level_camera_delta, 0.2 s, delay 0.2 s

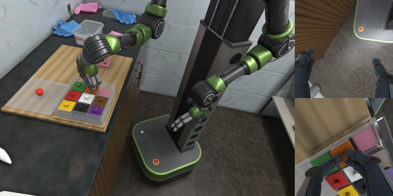R -179 597 635, 3 100 2, 82 -1 -57, 4, tips 0 -11 145, 12 10 146, -12 9 146. L 279 750 563, -35 93 -15, 85 38 36, 126, tips 0 75 145, 12 -74 147, -12 -74 147. Base. Camera 1537, 9 71 70, 99 -12 0

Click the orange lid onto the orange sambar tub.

R504521503497500504496t500512495i500491496m500492497 L501500501 B500500500
